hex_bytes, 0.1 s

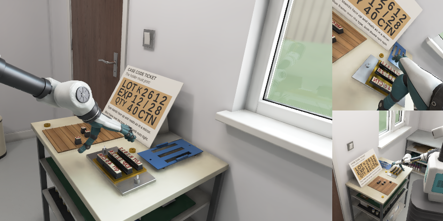R -158 380 665, 1 100 0, 74 -1 68, 96, tips 15 -37 106, 21 130 107, 4 130 108, -13 131 104, -31 125 84. Base. Camera 458, 4 33 94, 99 -11 0

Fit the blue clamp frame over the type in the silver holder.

7FC8048058008008000008008008008008008008008008008008008008008008007CE7AD822
